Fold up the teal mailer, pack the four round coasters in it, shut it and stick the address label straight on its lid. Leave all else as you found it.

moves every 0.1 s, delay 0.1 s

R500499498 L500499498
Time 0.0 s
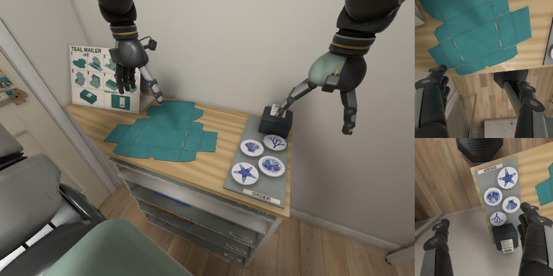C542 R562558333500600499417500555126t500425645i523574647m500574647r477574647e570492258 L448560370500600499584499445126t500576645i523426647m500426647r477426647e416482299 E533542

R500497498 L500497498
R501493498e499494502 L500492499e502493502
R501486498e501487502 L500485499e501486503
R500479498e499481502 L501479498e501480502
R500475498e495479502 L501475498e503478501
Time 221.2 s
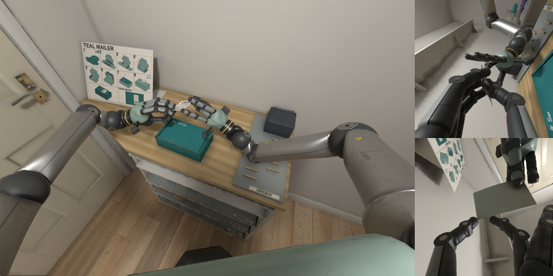C550 R487599381423459549472453416021t500480645i523602630m500518647r477601631e592583316 L467598367598479501521598499000t500507645i523503644m500493647r477500646e391594288 E492550

Rt500501500
R503498498500499498500t500499499m500501500
R520496490500497491500t500495500m500505500
R537494483500494482500t500492500m500508500
R537494481500491475500t500489500i500500499m500511500e559451473
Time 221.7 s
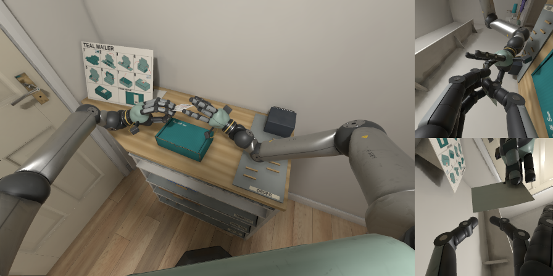C550 R490599379420464548471454416022t500479645i523602630m500519647r477601631e598579314 L467598367598479502521598499000t500507645i523503644m500493647r477500646e391594287 E492550

R527496481501489470500t500488500m500512500e552452469
R517500482500489468500t500487500i500501499m500512500e535457473
R511502485500489468500t500487500m500512500e523458481 L499500499499500501500
R507503487500488468500t500487500m500512500e511459488 L500504498496501504500
R505504488499488467500t500487500m500512500e503466496 L502508497493503506500
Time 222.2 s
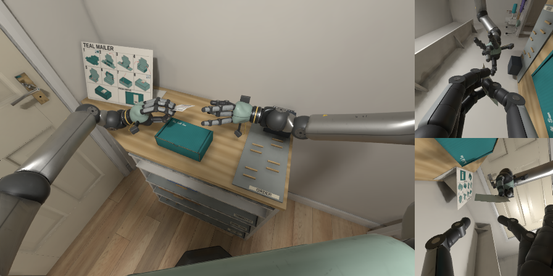C550 R503599370406511532466472410054t500464645i523603629m500535647r477601631e621554300 L466598367598480501520598498000t500507645i523503644m500493647r477500646e390594288 E492550

R502505488499489467500t500487500m500512500e490467507 L503510496492504508500
R500507489500489468500t500487500m500512500e479462516 L503510495492504508500
R496508490500489468500t500487500m500512500e467457523 L502509495491504508500
R494510491500489467500t500487500m500512500e456454527 L502509496491504509500e501484509
R491512492500490467500t500487500m500512500e445455529 L502510496492504509500t500493497m500509496r500503499e502483510
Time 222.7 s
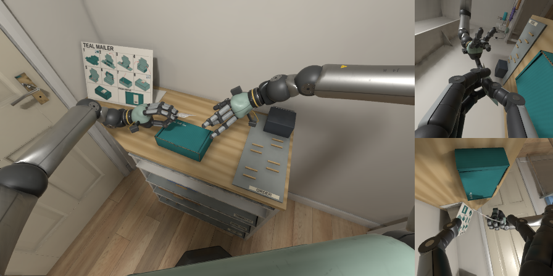C550 R505603364424563514474489404089t500446646i523603629m500553647r477601631e615534304 L468604365600494497506598483000t500507645i523503644m500493647r477500646e391589291 E492550

R489513492500490467500t500488500m500512500e433457529 L502509496492504508500e505483512
R487515493500489467500t500490500m500512500e422462526 L503509496491504508500e507483512
R487515494500490470500t500489499m500510499e422474522 L504508496492503508500e504485511
R491509496500494482500e449489513 L503505497496502505500e504489507
R496502497500498494500m500502500e480498505 L502501497499501502500
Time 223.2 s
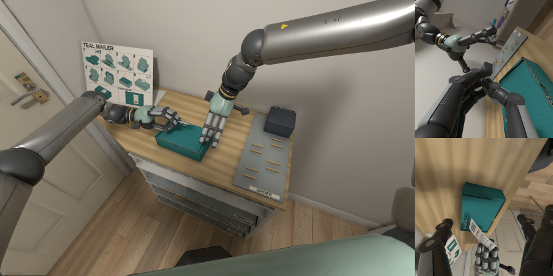C550 R502612360471596503490500401125t500429646i523603629m500572647r477601631e582514317 L470610364599508490489594467000t500507645i523503644m500493647r477500646e392581295 E492550

hold
hold
L501499498
hold
R499501499
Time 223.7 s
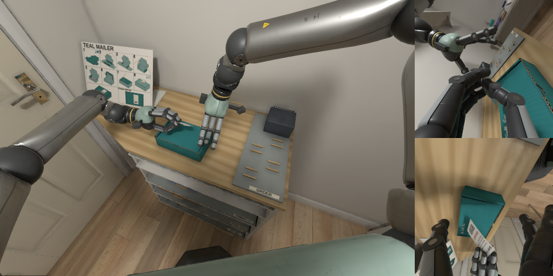C550 R501612360476597502491500400126t500424645i523603629m500574647r477601631e577513318 L470611364599510489487593467000t500507645i523503644m500493647r477500646e392580296 E492550

R499501499 L500499498
hold
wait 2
Ri500498501r500501499
Ri500492507r500494505
Ri500482512r500486510
